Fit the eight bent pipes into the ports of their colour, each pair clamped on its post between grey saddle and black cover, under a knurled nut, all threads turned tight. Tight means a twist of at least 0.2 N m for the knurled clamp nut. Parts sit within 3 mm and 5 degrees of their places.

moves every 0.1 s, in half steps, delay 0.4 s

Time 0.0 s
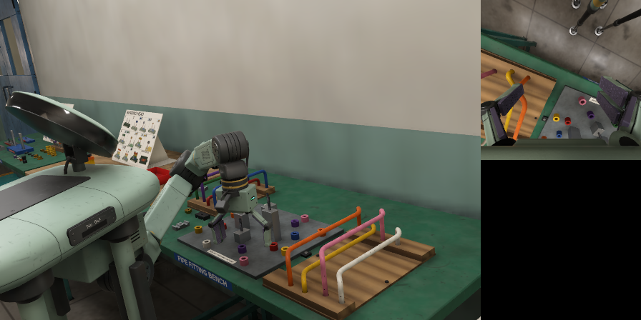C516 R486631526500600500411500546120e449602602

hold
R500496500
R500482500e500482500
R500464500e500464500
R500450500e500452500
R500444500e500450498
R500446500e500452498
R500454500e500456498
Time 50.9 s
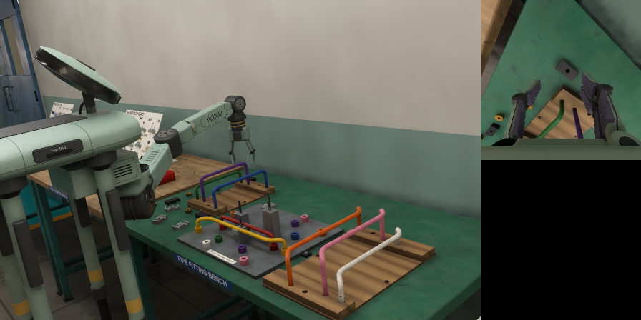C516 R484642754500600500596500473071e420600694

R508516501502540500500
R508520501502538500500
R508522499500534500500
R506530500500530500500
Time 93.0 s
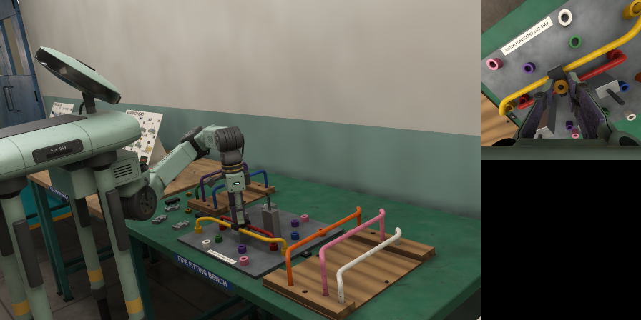C516 R481643599500600500491500600024e448600681

hold
R502498502500482500510
R502498502500460500500
R502498502500430500500
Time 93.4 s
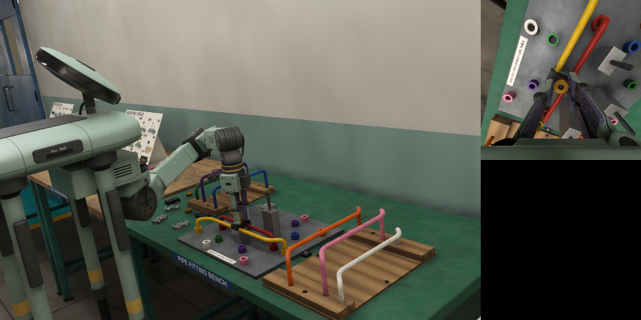C516 R481643599500600500540500592024e449601681

R500500500502406500500
R500500500502392500500
R498500500500392498500e480468500
R500500502500392498500e486484501
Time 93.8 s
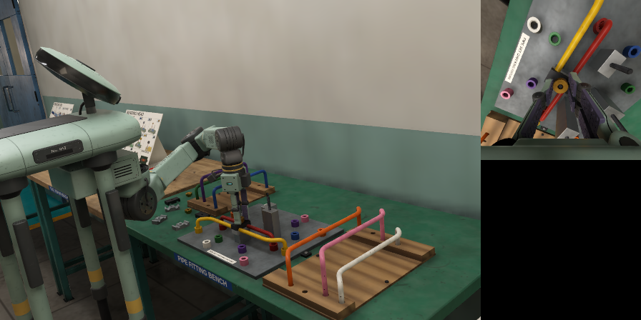C516 R481642599500600500529501596030e448600681

R500500500498392500500e496500502
R500500500498390500500e500502500
R500500500500390500500e498496500
R500500500500388500500e500500500
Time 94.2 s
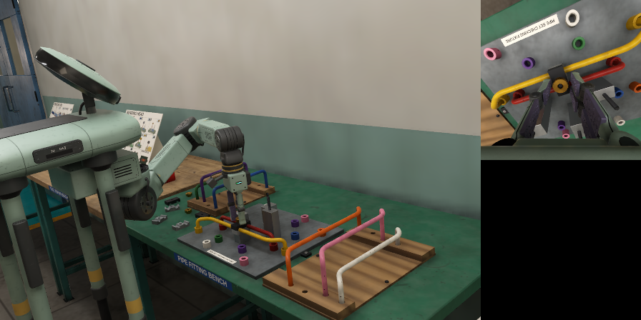C516 R481643599500600500451500587034e443590681

R500500500500392500500e504508502
R500500500500390500500e502502500
R500500500500390500500e502504500
R500500500500390500500e498498500
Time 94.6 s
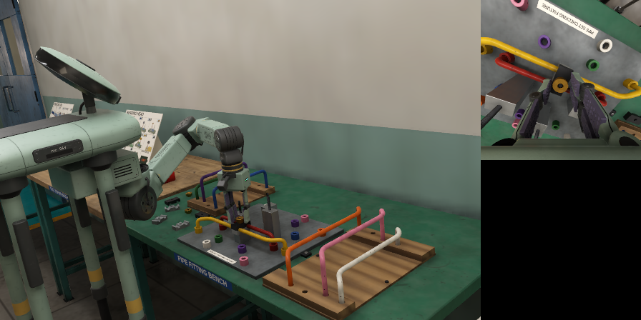C516 R481643600500600500404500527034e442590681

R500500500500392500500e500500500
R500500500500392500500e500500500
R500500498500392500500e498494498
R500500500500388500500e500500500
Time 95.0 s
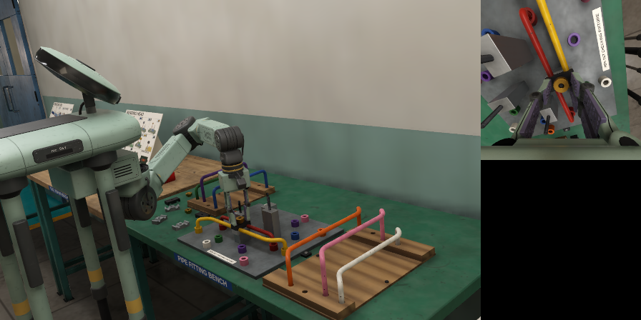C516 R481643600500600500408500460034e443590681

R500500500500390500500e504508502
R500500500500392500500e500500500
R500500500500390500500e502502500
R500500500500392500500e498498500
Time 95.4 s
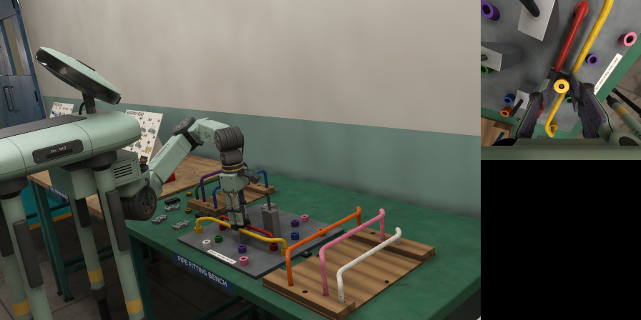C516 R481643599500600500462500407034e443590681

R500500500500390500500e500500500
R500500500500390500500e500500500
R500498500500388500500e498494498
R500500500500390500500
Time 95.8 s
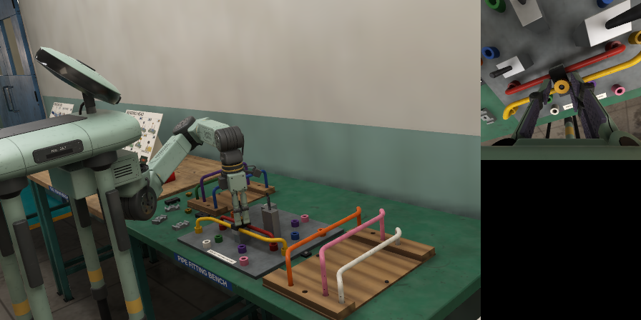C516 R481643599500600500538500408034e443590681

R500500500500396500466e473452490
R500500500500432500500
R500500500500476500500
R500500500500538500500
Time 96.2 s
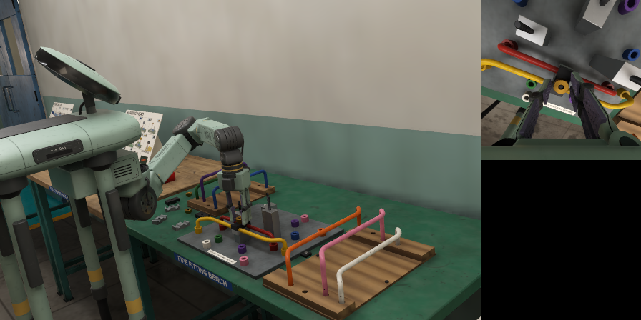C516 R481643599500600500596500471034e441587680

R500500500500588500500
R500500500500614500500e537568511
R500500500500616500500
R500500500500620500500
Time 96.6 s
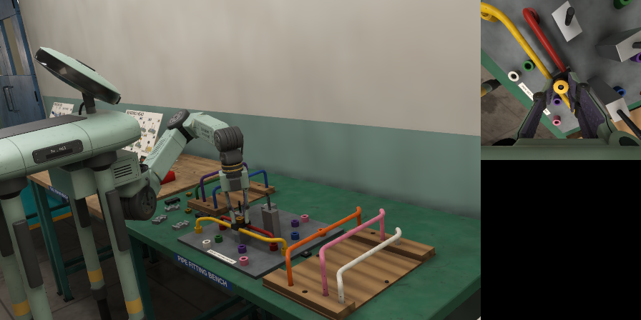C516 R481643599500600500599500510025e439583679

R500500500500618500500e518534503
R500500500500618502500e510518501
R498500502500618502500e502504500
R498500502500620500500e498500500
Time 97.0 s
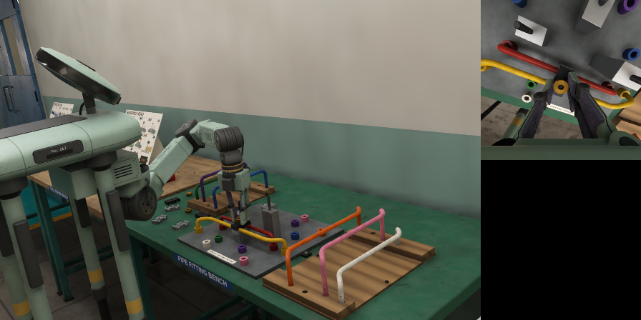C516 R481643599500600500583500444024e445594681

R498500502500616500500e502504500
R498498502500618500500e498498500
R498498502502616500500e494488500
R498498502502618500500e498496500
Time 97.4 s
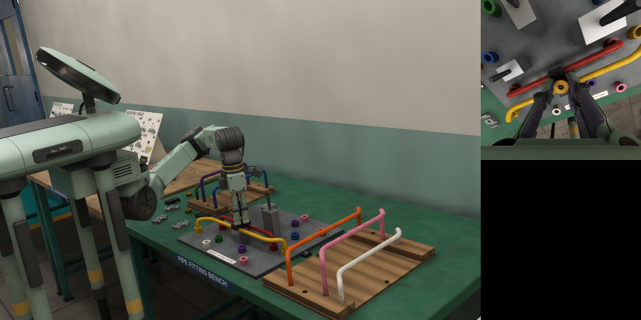C516 R481643599500600500502500400024e448599681

R498498504502616500500e498496500
R498498504502618500500e500500500
R498498504502618500500e500498500
R500498504502618500500e500498500
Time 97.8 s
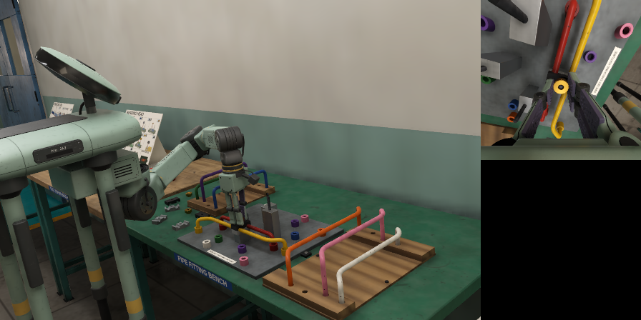C516 R481643599500600499435500424024e447599682

R500498504502618498500e500500500
R500498504500616498500e496496500
R500498504500616498500e492488501
R500498504502618498500e498496500
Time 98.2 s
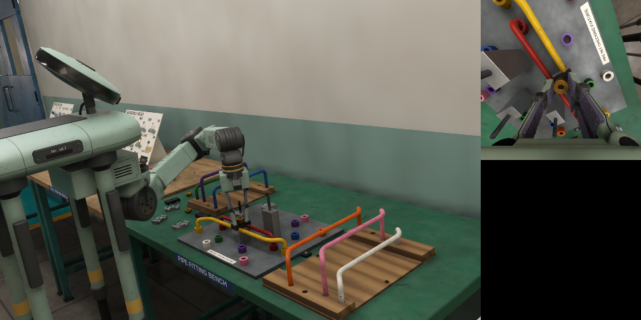C516 R481643599500600499400500497024e448600681

R500498504502614498500e496494500
R502498504500602500500e502504500
R500498504500590500500e500502500
R500498504502576500500e498496500
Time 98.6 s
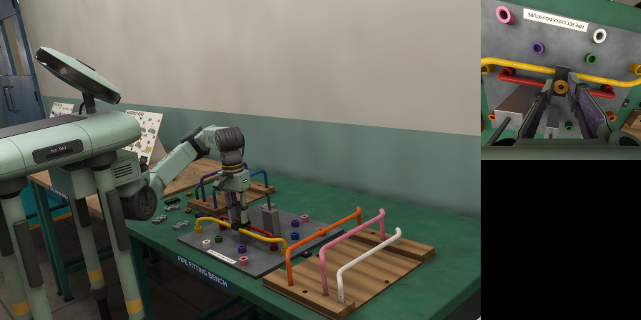C516 R481643599500600499439500580024e448599681

R500498504502562498500
R500498502502548500500e504504500
R500498502502538500500e498492500
R500498502500524500500e490482501
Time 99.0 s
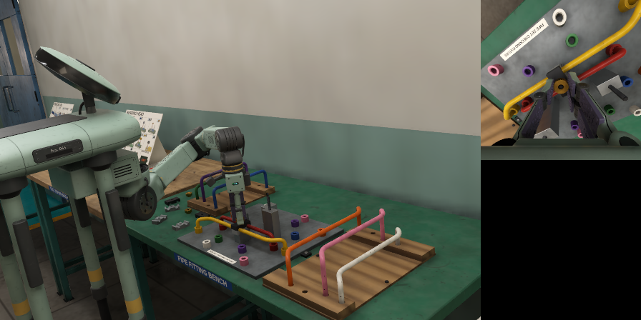C516 R481643599500600499498501600024e448600682

R500496504500516500500e488480501
hold
hold
hold
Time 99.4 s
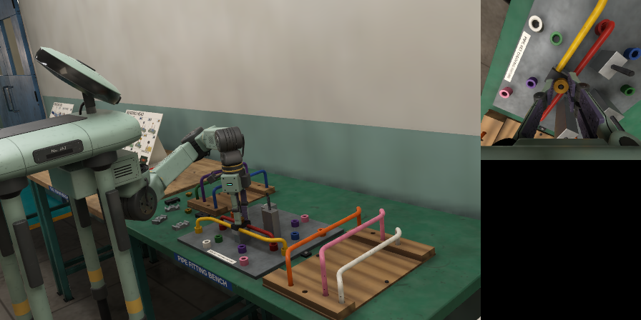C516 R481643599500600500533500594024e448600681

R500500500500500500500
hold
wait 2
R500500502500500500512
hold
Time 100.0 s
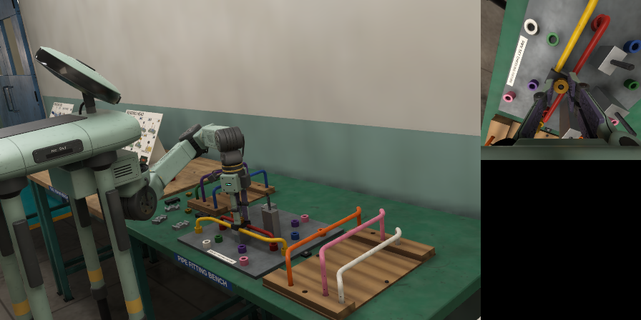C516 R481643599500600499540501592024e447598682

hold
hold
hold
hold
R500486500
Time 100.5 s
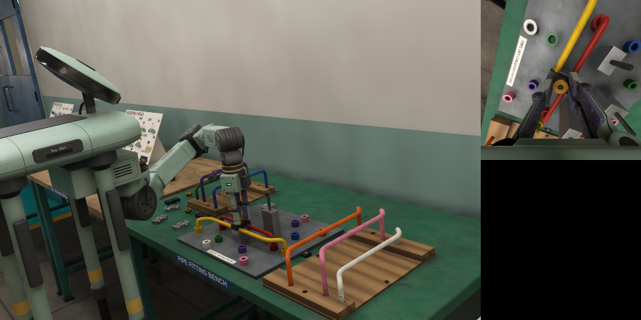C516 R481643599500600499540501592031e447598682

R500470502
R498454506502498498500
R497446512502494500535
R492448533500484500500
R488460551500474500500
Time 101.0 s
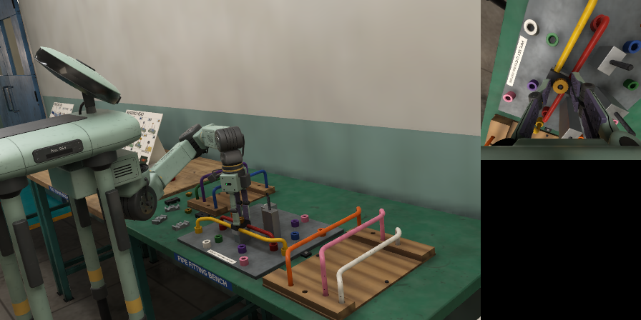C516 R481642599500600499540501592036e447597682

R483472567500464500500
R481482572500460500500
R479492572500460502500e420500534
R477496570500462502500
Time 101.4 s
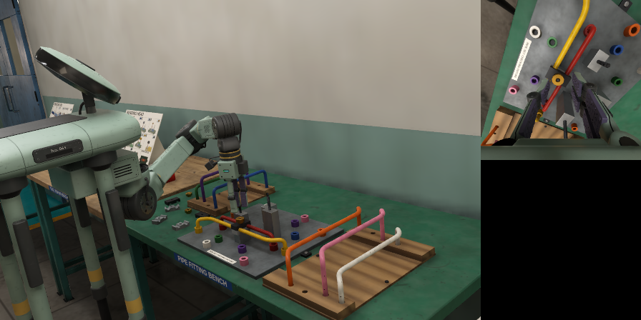C516 R480632602500600500535500594043e443593682

R475498568502462500500
R473500568502462500500e417504522
R471502568500462500500e403486511
R471504566500462502500e398476504
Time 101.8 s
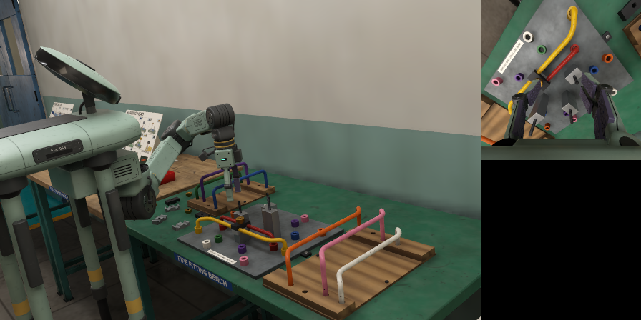C516 R476628618500600499506501600071e424593690

R469504565500460502500
R469506563500460500500
R467506563500462500500
R465506563502462500500
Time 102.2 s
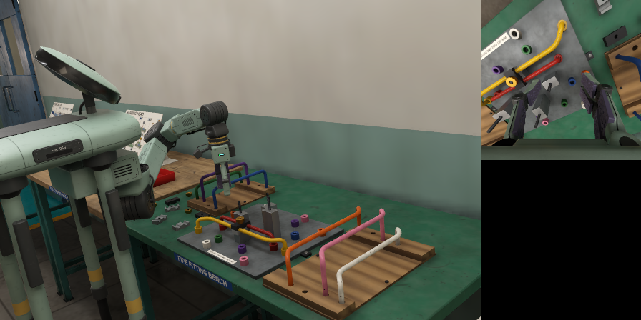C516 R471628631501600500482501598071e410593693

R462504559502462500500
R460506561502460500500e421504486
R458506559500460502500e412480471
R458506557500462502500e413474464
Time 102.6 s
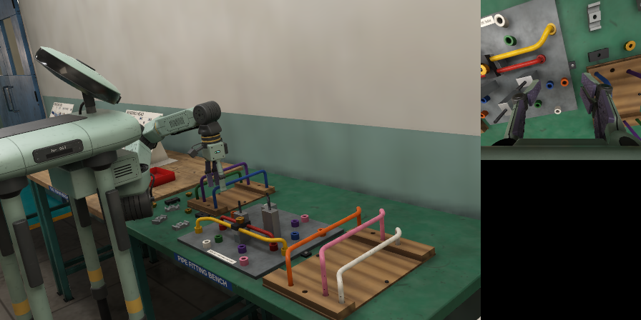C516 R464629644500600499455501589071e392593693

R458504555500462500500e423490468
R456504555500462500500e432504473
R454506554500462500500
R452506552502460500500
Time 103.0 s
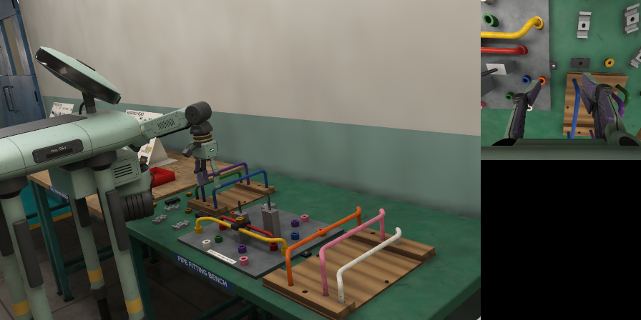C516 R455630656500600500432500573071e375594690

R450506550502460502500
R448508550500462502500
R446510550500462500500
R446512550500460500500e440490450
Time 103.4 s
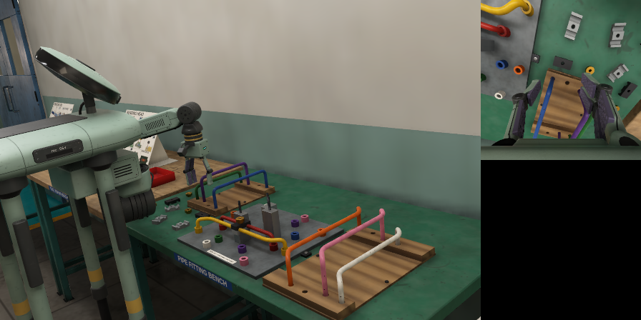C516 R446631668501600499414501552071e360594684

R445516548500460502500e443470440
R443520544502462502500e450482446
R441526545502462500500e453506455
R441532545502462500500e455520463
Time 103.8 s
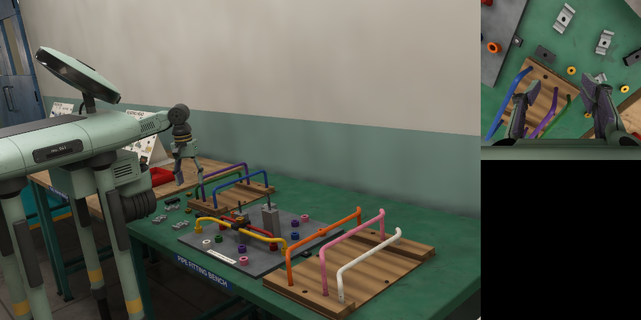C516 R434633679501600500403501522071e345596674

R447542538500466500500e464522469
R452552532500472500500
R467556521500480500500
R481554511502488502500
